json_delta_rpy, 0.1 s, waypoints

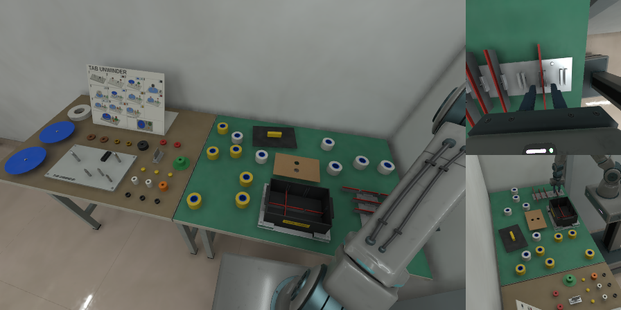R 341 -280 833, 0 0 -100, -100 6 0, 30. Base. Camera 0 163 1571, 64 11 -76, 17 -99 0

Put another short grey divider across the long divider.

{"arm": {"position": {"x": 0.2, "y": -0.1, "z": 1.0}, "grip": 0.00}, "base": {"forward": -0.6, "left": 0.0, "turn_left": 0.0}}
